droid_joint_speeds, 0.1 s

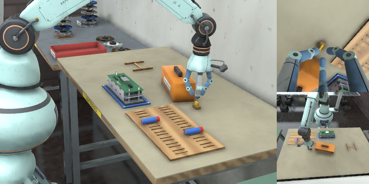R joints 20 45 75 3 54 158, 558 -204 65, -1 0 -100, -100 -1 1, 22, tips 0 -19 146, 16 10 147, -17 10 147. Torso joints 289. Base. Camera -205 -1324 629, 39 83 -39, 91 -42 2

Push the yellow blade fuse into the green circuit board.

[0.00, 0.00, 0.00, 0.00, 0.00, 0.00, 0.84, 0.000, 0.000, 0.000, 0.000, 0.000, 0.000, 0.000, 0.000, 0.000, 0.000, 0.000, 0.000, 0.00]
